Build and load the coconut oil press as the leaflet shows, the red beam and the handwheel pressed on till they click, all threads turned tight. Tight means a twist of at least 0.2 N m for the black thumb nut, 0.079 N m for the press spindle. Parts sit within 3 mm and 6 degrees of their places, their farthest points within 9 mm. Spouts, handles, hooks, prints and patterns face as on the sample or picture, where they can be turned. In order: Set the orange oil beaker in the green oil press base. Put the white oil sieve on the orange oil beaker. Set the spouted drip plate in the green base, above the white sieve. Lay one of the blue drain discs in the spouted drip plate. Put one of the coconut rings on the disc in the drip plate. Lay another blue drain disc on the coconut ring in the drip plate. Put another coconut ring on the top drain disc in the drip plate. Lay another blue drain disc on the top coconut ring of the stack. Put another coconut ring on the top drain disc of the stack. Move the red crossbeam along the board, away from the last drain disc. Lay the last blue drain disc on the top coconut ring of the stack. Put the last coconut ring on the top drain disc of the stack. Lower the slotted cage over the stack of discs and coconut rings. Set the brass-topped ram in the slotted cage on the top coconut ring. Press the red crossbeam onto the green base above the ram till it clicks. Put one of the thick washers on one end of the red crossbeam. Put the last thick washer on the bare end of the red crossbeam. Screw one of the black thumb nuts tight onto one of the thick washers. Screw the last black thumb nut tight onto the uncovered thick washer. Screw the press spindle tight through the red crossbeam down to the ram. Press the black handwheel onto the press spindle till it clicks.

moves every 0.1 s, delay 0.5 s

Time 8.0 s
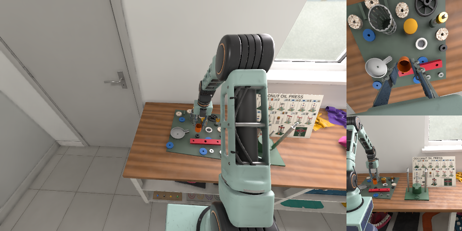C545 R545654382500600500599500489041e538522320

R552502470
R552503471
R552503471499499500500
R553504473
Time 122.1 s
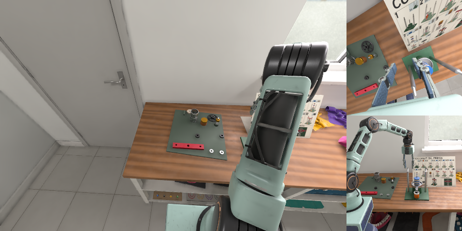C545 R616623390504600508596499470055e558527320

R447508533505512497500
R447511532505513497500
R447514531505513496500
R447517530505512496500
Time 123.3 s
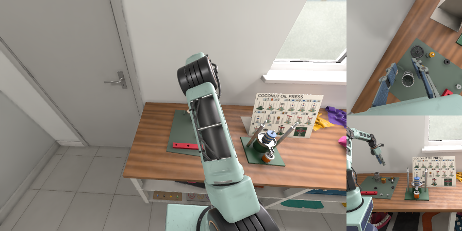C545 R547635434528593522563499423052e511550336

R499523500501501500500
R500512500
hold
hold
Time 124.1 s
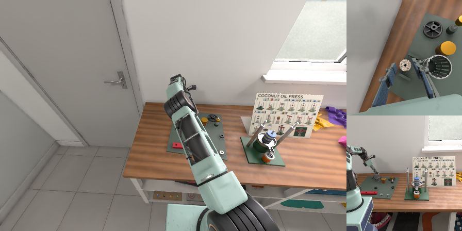C545 R532663441537590521551500414052e506576341

hold
R500505499
R500511499500499500500
R500517500
R499518500
R500515500
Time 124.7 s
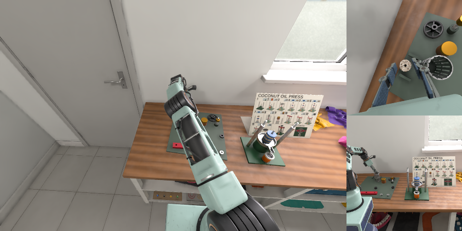C545 R532663441537590522551500414052e506575341

R500510500
R500505500
hold
hold
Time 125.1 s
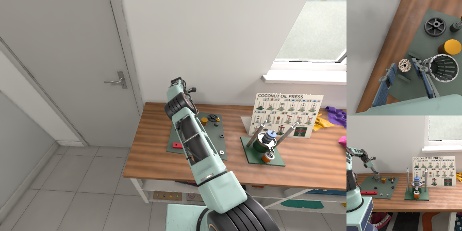C545 R531669441537590522551500414052e506579342

R500500500500500500490
hold
hold
hold
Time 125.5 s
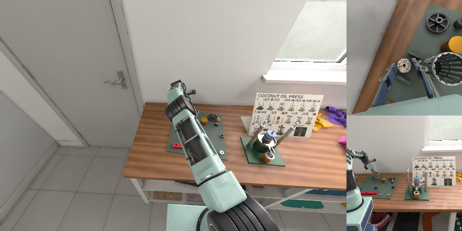C545 R531672441537590522552500414052e506581342

hold
hold
R500493500
R499485500
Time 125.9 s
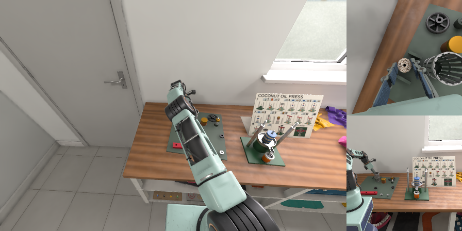C545 R531672441537590522552500414044e506581342

R498476503
R497471506
R501465506
R506462503
R516459497500501500500e500472493
R526459489e497462490
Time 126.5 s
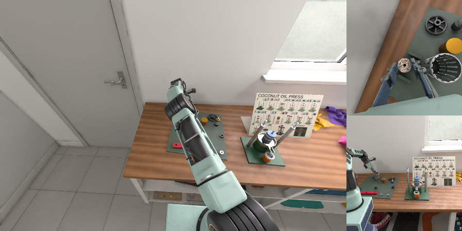C545 R531666441537590522552500414044e506578342

R536461481500502500500
R542464475
R547469471500502500500
R547474469
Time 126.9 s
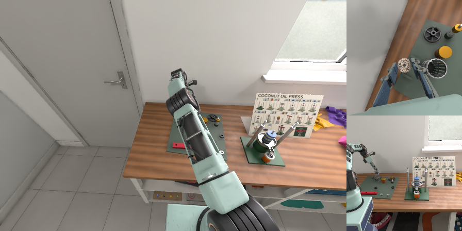C545 R534650442537590522551500414044e508569341

R548478468499502500500
R549480466499502499500
R549482466499502499500
R549484465500502500500
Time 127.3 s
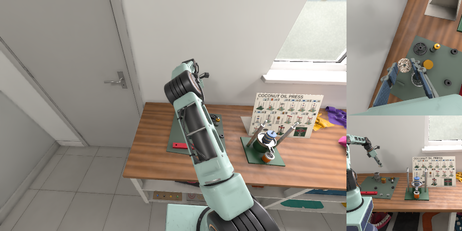C545 R551634432537590522549501413044e508549334

R549486464500502500500
R549488463499502500500
R549489463499502500500
R548492463499502500500
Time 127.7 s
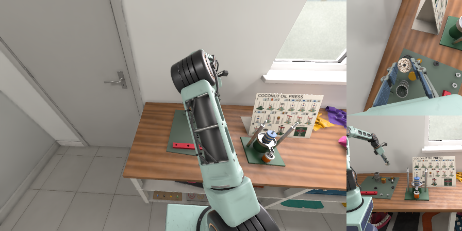C545 R573625418538590521547500412044e514534327

R548493462500502499500e519486488
R548495461500502499500e519488488
R547498460500502500500
R547500459499502500500
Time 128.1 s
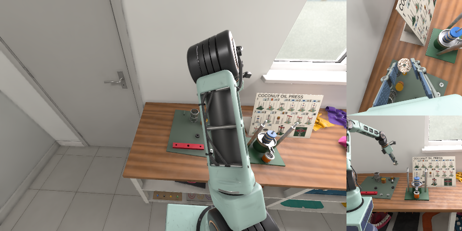C545 R594620402538591520545501411044e524523320

R545504457499502500500
R540508459
R532512463500501499500
R521515470
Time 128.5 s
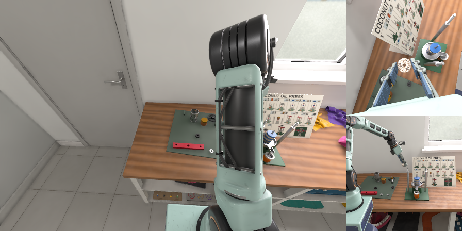C545 R615618385539590519543501410044e533517314

R510514480
R504511489
R500506495
hold
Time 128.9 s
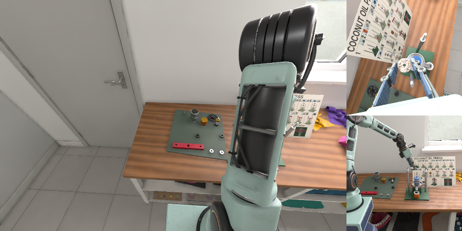C545 R632621368539590517541500409044e544514309

hold
hold
hold
hold
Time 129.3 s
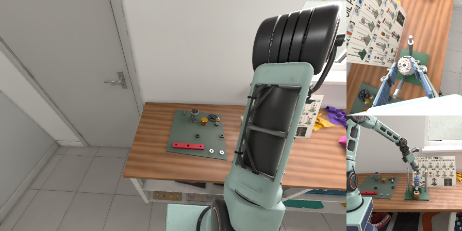C545 R635626361539590517541500409044e547514308

hold
R501504500
R501507500
R500509500501500501500
R499510500
R500514500
R500517501
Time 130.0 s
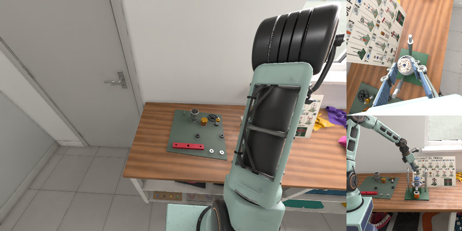C545 R635626362539590517541500409044e547514309

R500515500
R500509500
R500504500
hold
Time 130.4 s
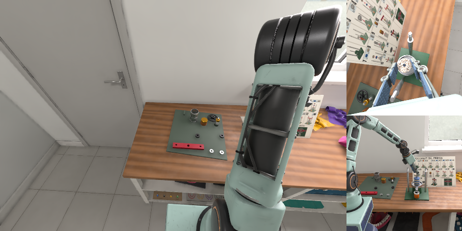C545 R635630362539590518541501409044e549515310

hold
R500501500500500500510
hold
hold
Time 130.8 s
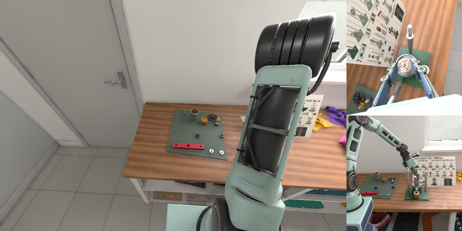C545 R635635362539590518541501409044e551517312

hold
R500496500
R500489500
R500480500
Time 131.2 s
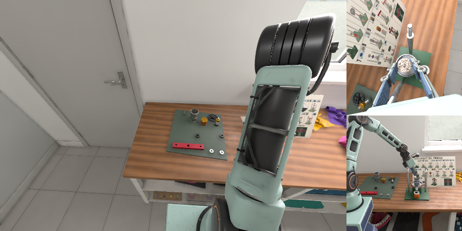C545 R635636362539590518541501409051e551517312

R500472500
R500471502
R500475507
R497480514499500500500
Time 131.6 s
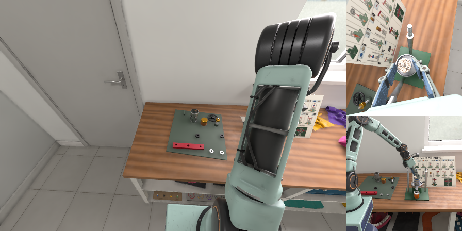C545 R635634361539590518541501409054e550516311

R492480525499500501500
R483482533499499502500
R472487537498498504500
R462492538497497505515
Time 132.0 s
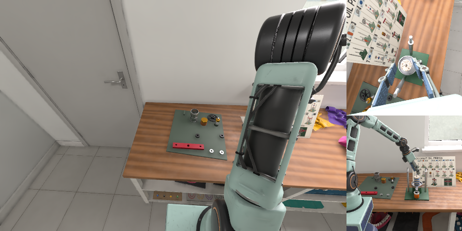C545 R635622363539590518541501409054e547513307

R456498537497497506500
R451504535497496506500
R449508532497496506500e486511514
R449511529497496507500e486512514
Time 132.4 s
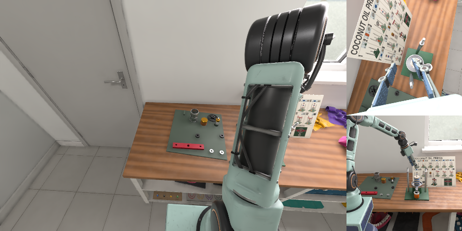C545 R628615376535592517542500409054e543515311

R448513528497496507500
R449514526497496507500
R447516525497496506500
R447518524497497506500
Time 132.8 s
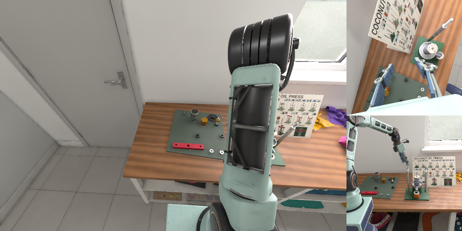C545 R607615391527595513547500412069e537519316

R447519523497497507500
R448520522497496507500
R449521521496496506500
R450522520496496506500
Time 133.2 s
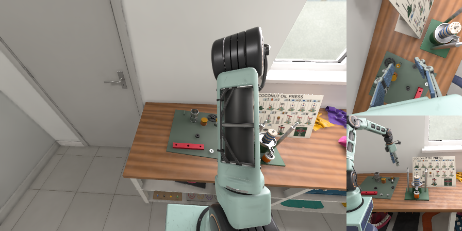C545 R585622402517598510552500414069e532525323

R449524520497496506500
R455522517498498504500
R462520513499499503500
R473517509500499502500
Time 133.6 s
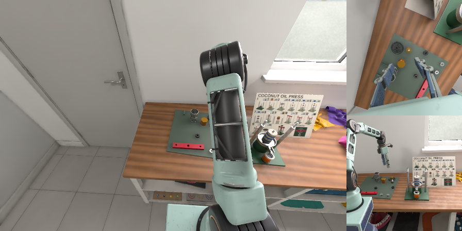C545 R562630412507600505556500417069e528534330

R486512505
R493507502
R497503501
hold
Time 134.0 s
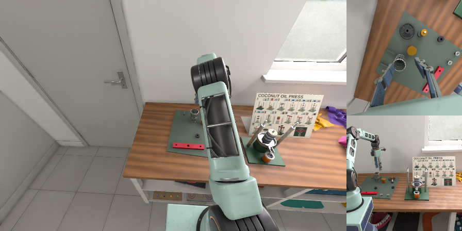C545 R542640419501600500559500419069e524545336

hold
hold
hold
hold
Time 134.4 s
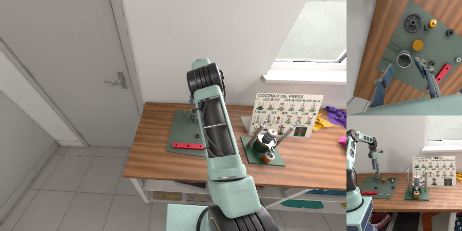C545 R538644420500600501559500420069e523548337

hold
R500504500
R500510500
R500518500499500500500
R500523500
R500522500
R500518500
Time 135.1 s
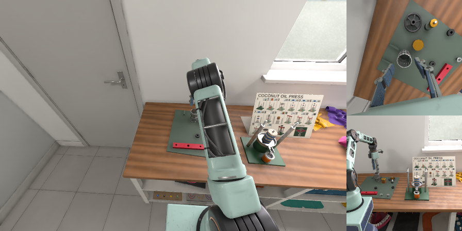C545 R538644421500600501559501420069e523548337

R501512500
R501509500
R500505500
hold
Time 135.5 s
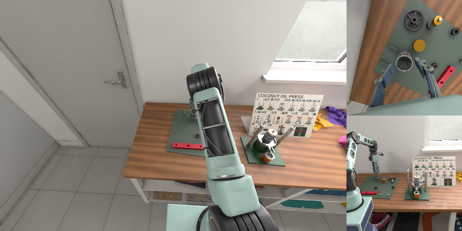C545 R538653420500600500560500420069e523553339

hold
R500499500500499500482
hold
hold
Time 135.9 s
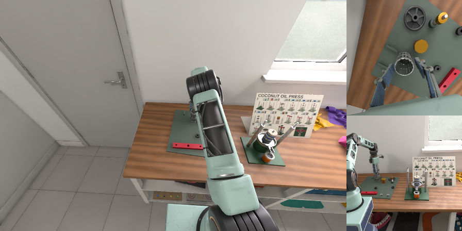C545 R538657420500600500559500420069e523555340

hold
hold
hold
R500500500500500500495
hold
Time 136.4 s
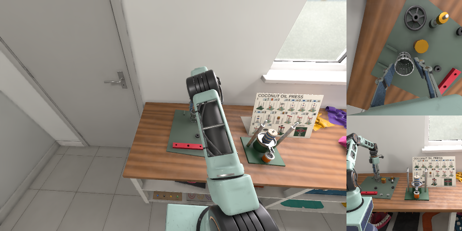C545 R538657420500600500560500420055e523554340

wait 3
R500493500
R501485500
R503474499
R508467497e499485493
R521463493e505480491
R534462489
R545462485
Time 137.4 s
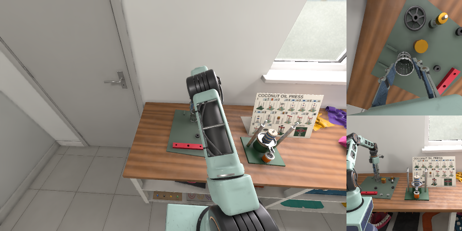C545 R538654420500600500560500420055e523553339

R550465482
R551468481
R552470479500499499500
R552473478
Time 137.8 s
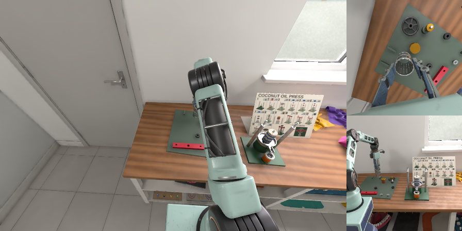C545 R546639418500600500560500420055e526544336

R553474477
R553476476499499500500
R553478475
R553478473
